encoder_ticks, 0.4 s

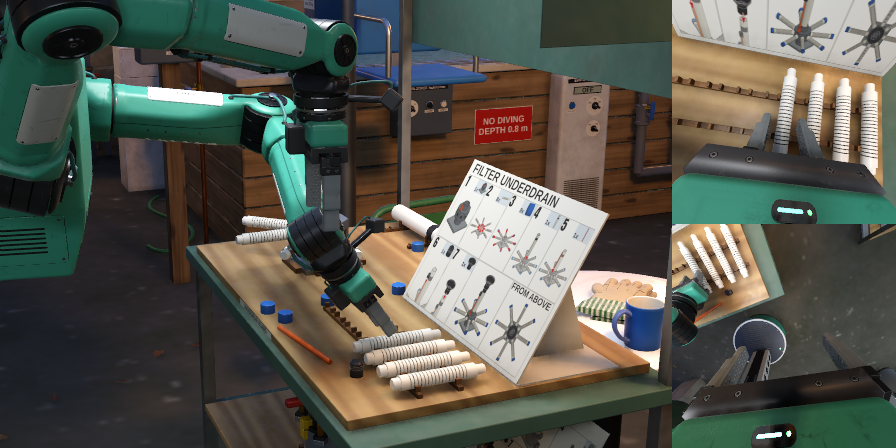R joints -17 128 24 119 -56 76 -142, 459 -351 354, 0 0 -100, 0 -100 0, 110. L joints 84 3 -107 91 -131 81 107, 613 -76 73, 56 11 -82, 17 -98 -1, 38. Torso joints 696. Base. Camera 230 -1577 698, 19 94 -28, 98 -20 -1
1857,3504,2326,3398,1408,2914,435,110,3005,2087,827,3081,556,2972,3268,38,696,0,0,2048

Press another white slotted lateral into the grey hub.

1856,3504,2326,3398,1408,2913,435,110,2984,2078,804,3023,542,2925,3252,38,697,0,0,2048
